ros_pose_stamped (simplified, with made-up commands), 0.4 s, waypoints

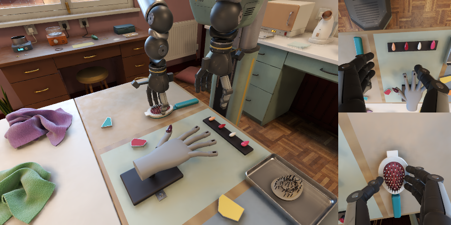R 485 113 836, 0 -4 -100, -19 -98 4, 47, tips 0 -35 145, 23 33 147, 0 30 147, -23 29 146. L 384 288 933, 1 -2 -100, 19 98 -2, 92, tips 0 55 145, 23 -54 146, 0 -55 147, -23 -54 147. Base. Camera 792 620 1252, -45 -65 -61, -81 59 -3
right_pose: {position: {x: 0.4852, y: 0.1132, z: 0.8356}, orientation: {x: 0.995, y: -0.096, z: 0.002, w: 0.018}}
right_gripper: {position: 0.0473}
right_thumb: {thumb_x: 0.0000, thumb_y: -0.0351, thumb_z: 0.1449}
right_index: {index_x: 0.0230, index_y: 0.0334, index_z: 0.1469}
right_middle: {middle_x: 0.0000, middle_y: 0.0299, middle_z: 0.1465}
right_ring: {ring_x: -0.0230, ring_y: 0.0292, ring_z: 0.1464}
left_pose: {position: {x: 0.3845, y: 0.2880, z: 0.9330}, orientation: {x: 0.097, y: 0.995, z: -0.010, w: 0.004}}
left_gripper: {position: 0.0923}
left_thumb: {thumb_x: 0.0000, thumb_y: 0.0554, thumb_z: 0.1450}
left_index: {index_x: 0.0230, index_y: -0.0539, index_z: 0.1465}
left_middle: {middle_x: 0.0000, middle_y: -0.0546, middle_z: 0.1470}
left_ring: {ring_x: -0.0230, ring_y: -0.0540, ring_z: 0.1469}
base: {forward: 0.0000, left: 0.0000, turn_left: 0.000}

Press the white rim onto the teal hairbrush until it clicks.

right_pose: {position: {x: 0.4842, y: 0.1128, z: 0.8225}, orientation: {x: 0.995, y: -0.095, z: 0.002, w: 0.018}}
right_gripper: {position: 0.0432}
right_thumb: {thumb_x: 0.0000, thumb_y: -0.0319, thumb_z: 0.1447}
right_index: {index_x: 0.0230, index_y: 0.0314, index_z: 0.1469}
right_middle: {middle_x: 0.0000, middle_y: 0.0289, middle_z: 0.1465}
right_ring: {ring_x: -0.0230, ring_y: 0.0288, ring_z: 0.1459}
left_pose: {position: {x: 0.3843, y: 0.2876, z: 0.9327}, orientation: {x: 0.097, y: 0.995, z: -0.011, w: 0.004}}
left_gripper: {position: 0.0927}
left_thumb: {thumb_x: 0.0000, thumb_y: 0.0558, thumb_z: 0.1449}
left_index: {index_x: 0.0230, index_y: -0.0543, index_z: 0.1464}
left_middle: {middle_x: 0.0000, middle_y: -0.0549, middle_z: 0.1469}
left_ring: {ring_x: -0.0230, ring_y: -0.0544, ring_z: 0.1469}
base: {forward: 0.0000, left: -0.0001, turn_left: 0.000}
